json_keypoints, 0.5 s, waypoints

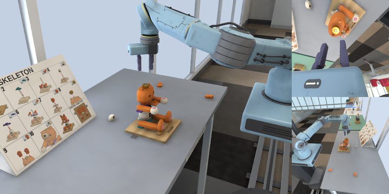R 531 256 257, 0 0 -100, -75 -66 0, 33. Camera 103 1110 599, 41 -80 -44, -89 -46 0
{"arm": {"points": [531.1, 255.9, 377.3, 551.2, 273.7, 257.4, 511.6, 239.0, 257.2]}}

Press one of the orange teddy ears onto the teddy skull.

{"arm": {"points": [532.4, 249.1, 378.9, 551.9, 272.3, 258.5, 507.3, 226.9, 259.4]}}
